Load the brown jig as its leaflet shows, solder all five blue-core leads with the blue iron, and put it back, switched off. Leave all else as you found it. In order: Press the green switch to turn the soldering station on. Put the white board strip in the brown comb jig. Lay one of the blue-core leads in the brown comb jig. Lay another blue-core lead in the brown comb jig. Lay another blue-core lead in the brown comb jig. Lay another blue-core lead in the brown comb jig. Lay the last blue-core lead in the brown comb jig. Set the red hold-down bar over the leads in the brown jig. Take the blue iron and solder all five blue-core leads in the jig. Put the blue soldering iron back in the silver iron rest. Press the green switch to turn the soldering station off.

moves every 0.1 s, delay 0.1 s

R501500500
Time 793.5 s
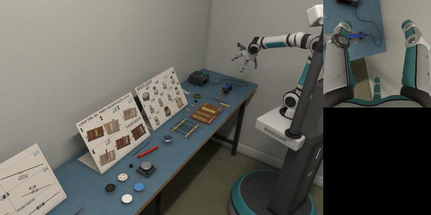C533 R654697724500573568600502498158t500410647i585472647m553573647r447573647l415472647e712624602

Rt500508503i496502502m498497502r503497502l504502502
Rt500537510i482508507m488484507r512485507l518508507
Rt500569507i461516510m475467510r526467510l538517510
Rt500590489i451520507m468457507r533458507l549522507
Rt500576476i455517502m471461502r530462502l545519502
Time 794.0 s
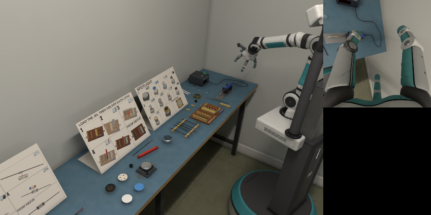C533 R654697724500573568600502498095t500461657i561483655m537552655r463552655l438483655e712624602

Rt500544479i472510499m482476499r519477499l528512499
Ri493503500m495494500r505494500l508504499
Rt500506496i498501499m499498499r501498499l502501499
Rt500496502i494501491m497496491r502495491l505499492
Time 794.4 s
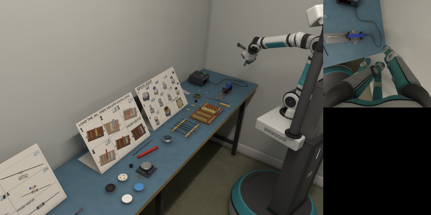C533 R654697724500573568600502498036t500520635i529495656m516524656r486525656l471498656e712624602

Rt500490506i490500474m495492474r504491474l507497475
Rt500477515i498497459m500499459r499498459l502494458
Rt500485509i505495465m504504465r496503464l495494463
Rt500485509i509496478m503507476r497506476
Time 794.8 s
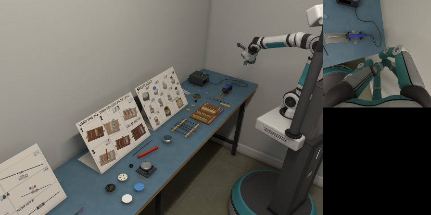C533 R654697724500573568600502498019t500511641i518495623m513515625r487516625l481495623e712624602

Rt500493503r497505493l496498492
Ri503499497r498503497l498499497
Ri501499498m501501498r499502498
R495502506m500501499
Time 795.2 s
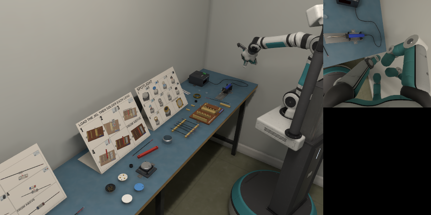C533 R654697724500573568600502498019t500500646i525492609m516521609r484521610l475492609e712624602

R486506516500498500500
R475511527499495500500
R468515534499491500500
R465517538499489499500
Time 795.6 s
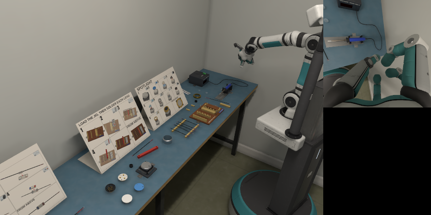C533 R645701732497574567600502503020t500500647i525492608m516522608r484522608l475492608e703623614

R464517539499487499500
R463517540498486500500
R463516540498486500500
R463517539499487500500
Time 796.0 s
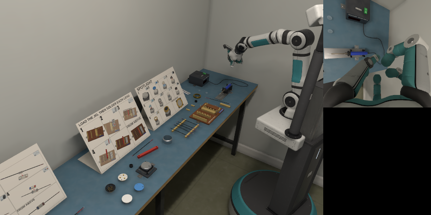C533 R629709749486576563598500522021t500500647i525492608m516522608r484522608l475492608e690627633

R463518539499487500500
R464519539499486500500
R466521538499486500500
R470522535499488500500
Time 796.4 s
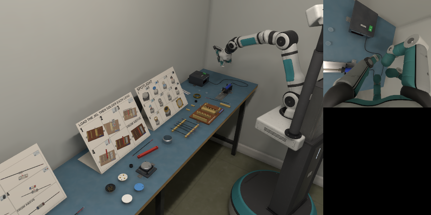C533 R612718767475578557591500541021t500500647i525491608m516522608r484522608l475492608e679637652

R474522531500490500500
R479521525500492500500
R485521518
R492515511500498501500
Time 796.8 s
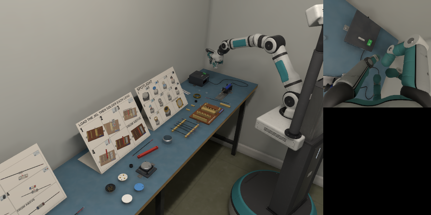C533 R601728779468579552585500552021t500500647i525491608m516522608r484522608l475492608e672648665

R497506504
hold
hold
hold
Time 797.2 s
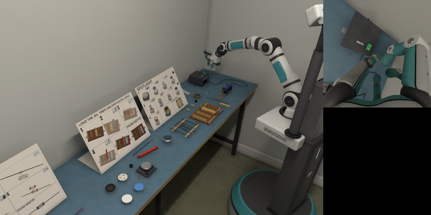C533 R599731781467579552585501553021t500500647i525491608m516522608r484522608l475492608e671650666

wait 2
R502498499
hold
R502498500
hold
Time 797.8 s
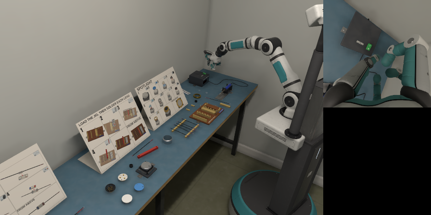C533 R599731781467579552585501553021t500500647i525491608m516522608r484522608l475492608e671650666

hold
R495511504
R488522509
R486528511
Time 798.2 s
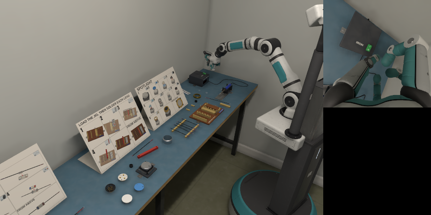C533 R597736783467579552585501553021t500500647i525491608m516522608r484522608l475492608e669654669

R488527509
R492524507501500500500
R494521505
R497518502
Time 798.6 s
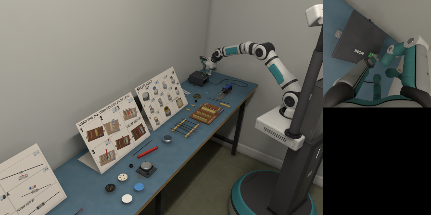C533 R592747787467579552585500553021t500500647i525491608m516522608r484522608l475492608e665662674

R500516500
R501511500
R502512500
R503512500
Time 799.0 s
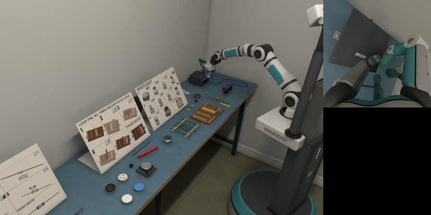C533 R591750787467578553585500553021t500502646i525491608m516522608r484522608l475492608e664663674

Rt500497502
Rt500496502
hold
R504506499t500495503
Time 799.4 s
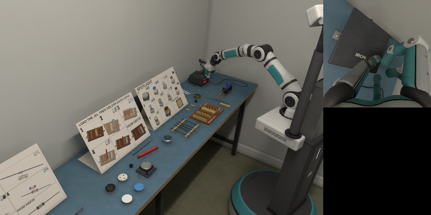C533 R591751787467578553585500553022t500502645i525491608m516522608r484522608l475492608e664664675

R505494497
R506478494t500495503
R506457492t500498501
R507446491t500501499
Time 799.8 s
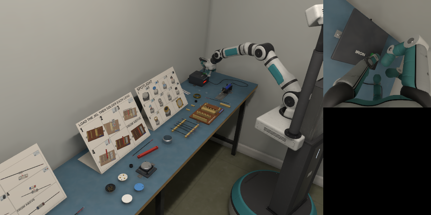C533 R593742785467579552585500553022t500497648i525491608m516522608r484522608l475492608e666658671

R506449492t500502499
R504459495t500502499
R502476498
hold
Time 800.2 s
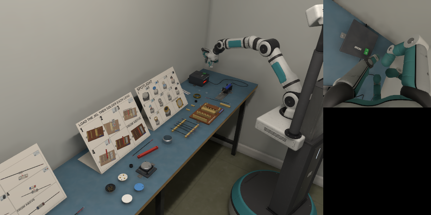C533 R594725783467579552585500553021t500500647i525491608m516522608r484522608l475492608e669652667

hold
hold
Ri501500501l499500501
Rt500487505i506498514m502503511r498502511l494498513
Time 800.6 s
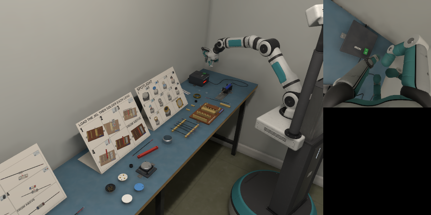C533 R594725783467579552585500553021t500500647i525491608m516522608r484522608l475492608e669652667

Rt500457510i531490533m512516531r488516531l469490533
Rt500434506i565479530m528537537r473537537l435479530
Rt500428495i575476509m533545525r468545525l425476509
Ri557482489m523532509r477532509l443482489
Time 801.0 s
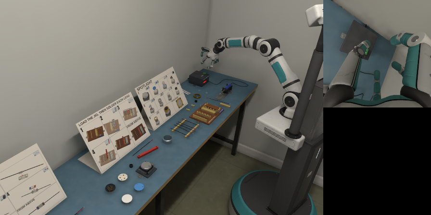C533 R594725783467579552585500553096t500447656i570477645m534546645r466547645l430477645e669652667

Rt500475492i528491485l472491485
Rm505507498r495507498l489496492
Rt500497498m503504499
R500499497500499500500t500502499i502499498m500500499r500500499
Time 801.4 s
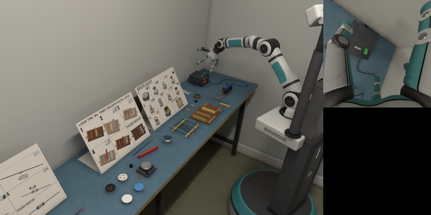C533 R594725783467579552585500553158t500411647i612464630m552572647r448572647l387463629e669652667

R498500486502494497500t500505500m497495500r503496500
R496502474505488493500t500508500m495492500r505493500
R495502471507481489500t500510500m494492500r506492500
R495502474508476486500t500510500m494492500r506492500l499500499
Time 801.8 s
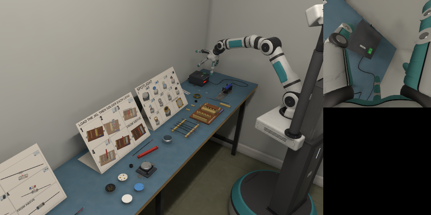C533 R592726774466579552573488567144t500419647i613463629m547564647r453565647l388463630e670647662

R497502478509474485500t500508500m494492500r506492500
R497502479509474485500t500506500m494491500r506491500
R497501478509474486500t500505500m493491500r506491500
R497501479510474486500t500506500m493491500r506491500
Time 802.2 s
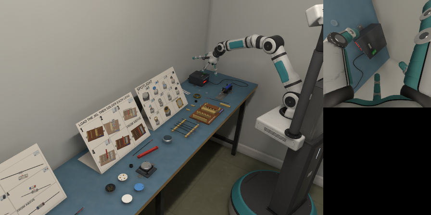C533 R590727765464579549537464586121t500429647i613463629m539554647r460554647l389464631e671643657

R497502479510474486500t500507500m493491500r507491500
R497502479510474486500t500508500m493491500r507491500
R497502479510474486500t500508500m493491500r507491500
R497501480510474486500t500508500m493491500r507491500
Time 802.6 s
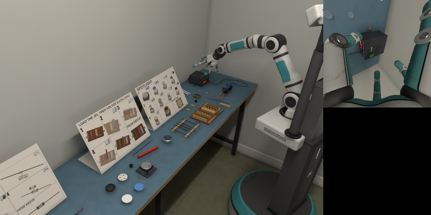C533 R588728755462580547493447585097t500438647i613463629m531543647r468544647l389464631e672640652

R497501479510474487500t500508500m493490497r507491498
R497501479511474487500t500508500m493490493r507490494
R497501479511474487500t500509499m494490489r507490490
R497502479511474487500t500510500m497495494r506491489
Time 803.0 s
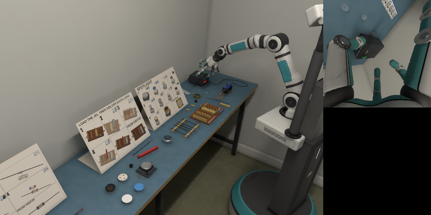C533 R586729746460580545451441564069t500448647i613463629m522530640r477531641l389464631e673637648

R497501479511473487500t500511495m498497494r502496494
R497501479511473487500t500511492m498497495r502497495
R497501480511474488500t500511489
R497502480511474488500t500509494m499498499
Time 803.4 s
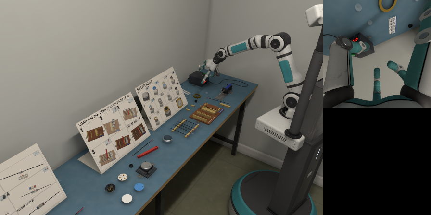C533 R585730738459581542423444532053t500461641i613463629m519526634r481526634l389464631e674636645

R497502479511474488500t500507499i497501503m496495497r504495497l501500500
R497501479512473488500t500499500i501500500m499500500r500501500l498499498
R497501479512473488500t500500496m500501500r500501500
R497501479512474489500t500499497i501500499r498502501
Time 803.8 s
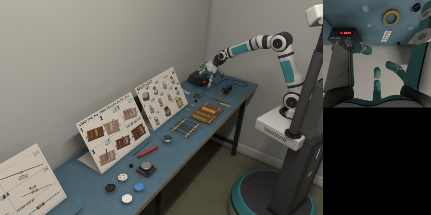C533 R582731728457581539410461483046t500467636i613463629m518524632r482525632l389464631e675633641

R497502478512474489500
R496502477511474489500t500500499m501501500l499500499
R495502474509479491500
R495502472507485494500t500501499
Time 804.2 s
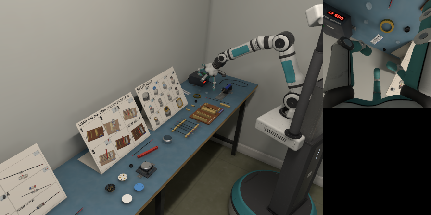C533 R580733717456582537418480446048t500468633i613463629m519526633r481525632l388464630e676632637

R498501481504492497500
Rl498499498
hold
hold
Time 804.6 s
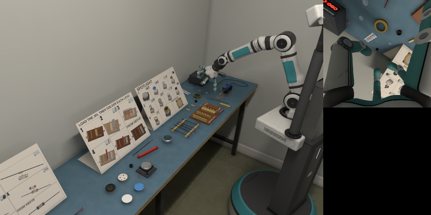C533 R579733713456582537422485440048t500468633i613463629m519526633r481525632l388464630e676631635

B501500500
B507499500
B519499500
B531498500
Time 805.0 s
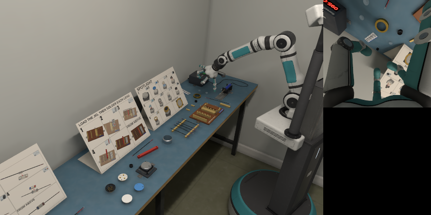C533 R578733715456582537422485440048t500468633i613463629m519526633r481525632l387463629e674631638

B539497500
B540497500
B536497499
B527498499
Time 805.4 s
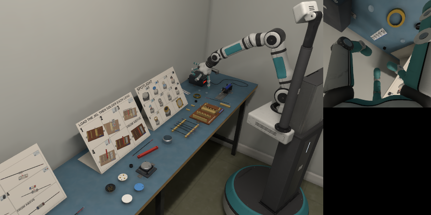C533 R569734729456582537422485440048t500468633i613463629m519526633r481525632l387463629e667631648

B515499500
hold
hold
hold
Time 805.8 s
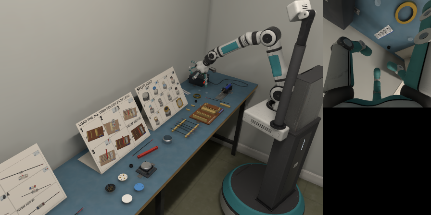C533 R566733733456582537422485440048t500468633i613463629m519526633r481525632l387463629e663631655

hold
hold
hold
hold
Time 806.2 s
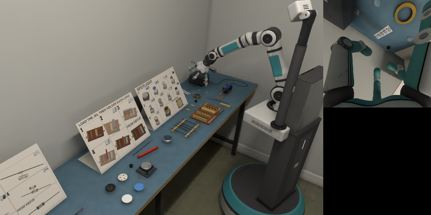C533 R566733733456582537422485440048t500468633i613463629m519526633r481525632l387463629e663631655

hold
R495510503496500496500
R488521506492500490500
R483529509488500485500
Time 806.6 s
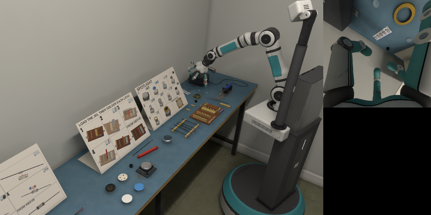C533 R564736734460585533421486441048t500468633i613463629m519526633r481525632l387463629e661632656

R482530510485500482500
R483529509484500482500
R485525507486500483500
R486523506488500485500
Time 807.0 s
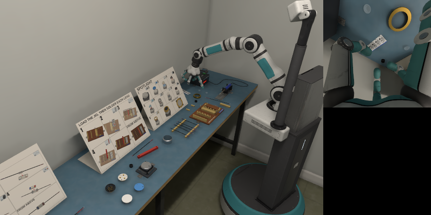C533 R557750737484598513418494443048t500468633i613463629m519526633r481525632l387463629e644647669

R487523507490500488500
R490519506493500492500
hold
R500500500
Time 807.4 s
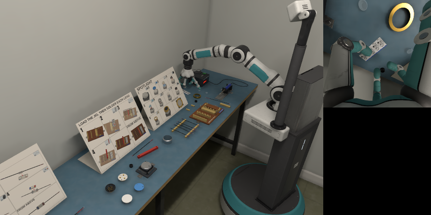C533 R552760740501600500418500443048t500468633i613463629m519526633r481525632l387463629e630669679

hold
hold
R498512503
R495523505
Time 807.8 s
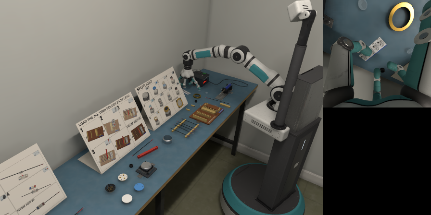C533 R551761740500600500418500443048t500468633i613463629m519526633r481525632l387463629e629670680

R495528504
R497524503500501501500
R500519501
R501514500
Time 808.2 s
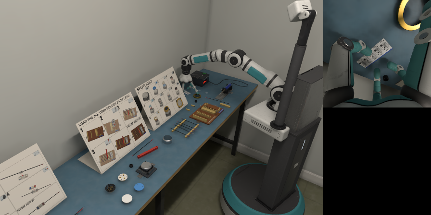C533 R549772741500600500417500444048t500468633i613463629m519526633r481525632l387463629e627678682

R501509500
R501505500
R502502500
hold
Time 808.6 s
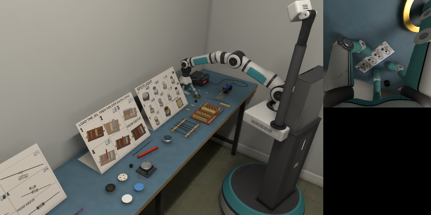C533 R549775742500600500417500444047t500469632i613463629m519526632r481525632l387463629e626679682

hold
Rt500502500m498497500r502498500
Rt500504500m497496500r503496500
hold
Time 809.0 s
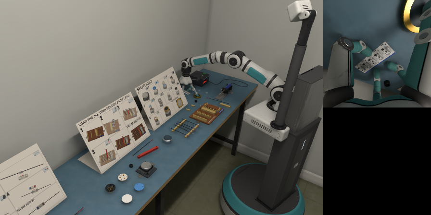C533 R550775742500600500417500444043t500471632i613463629m517524632r483524632l387463629e626679683

R501500499m497496500r503496500
Rt500502500m497496500r503496500
Rt500501500r500501500
Rm497496500
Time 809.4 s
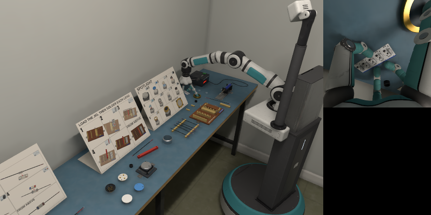C533 R549775741499600500417500444036t500472632i613463629m515520633r485521633l387463629e626679682

Rt500502499i499500501m500499499r501499499l501501501
Rt500503499i495501504m499498499r502497499l504501504
Ri494502505l506502505
Ri494502505l506502505
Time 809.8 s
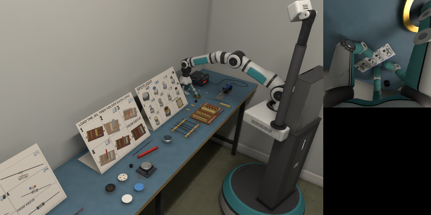C533 R549775741500600500417500444036t500473632i609464632m514520632r485521632l390464632e626679682

Ri494502504l506502505
Ri494502504l506502505
hold
hold
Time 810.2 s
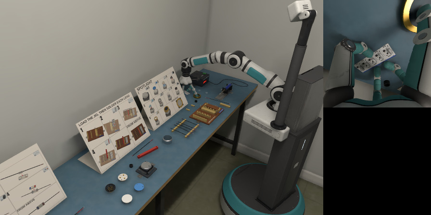C533 R549775741500600500417500444036t500473633i606465634m514520633r486521632l393465634e626679682

R504497498
R507493496t500503498i497501503l504501503
R510485493
R514478490i497501502m500498498r500498499l502501501
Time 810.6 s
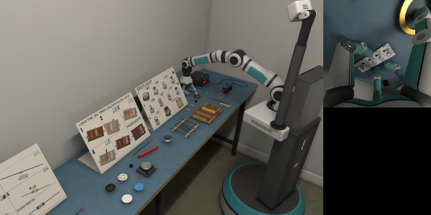C533 R551774740500600500417500444035t500473633i604466636m514520633r486521632l396466637e627677682

R517475486500499500500i495502504l502501501
R520476481500498500500i495502504m500497499l503501502
R523478474499496501500i496501503l504501502
R526481469498494502500
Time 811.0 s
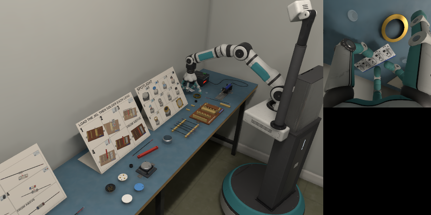C533 R560763731499600500419499441036t500473633i599468640m514520632r486521632l400467639e635658675

R529484463498493502500
R531486457498492501500
R532489453497492501500
R532492451497492502500
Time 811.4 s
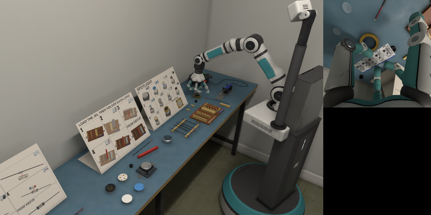C533 R572757713496600497426495432035t500473633i598468641m514520633r486521632l402468640e646642664

R532494451497492502500
R533494451497491502500
R532495451497491502500
R531496452498492501500
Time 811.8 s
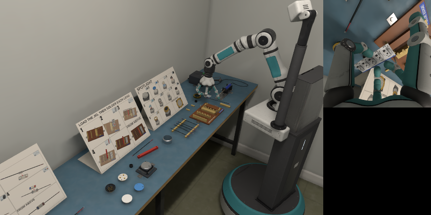C533 R586755691493599492436490424035t500473633i598468641m514520633r486521632l402468640e660631652

R527500458498494501500m501497499l500500501
R521504467498497501500
R513511480499498500500
R507515492
